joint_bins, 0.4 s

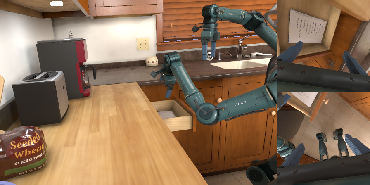R joints 135 4 -103 70 -45 97 -116, 416 29 1095, 0 0 -100, 0 -100 0, 110. L joints 61 15 -21 84 -132 99 -103, 616 126 939, 44 -42 -79, 56 -56 61, 110. Torso joints 258. Camera 73 1100 1243, 57 -77 -28, -81 -58 -6

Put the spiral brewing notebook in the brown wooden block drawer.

done
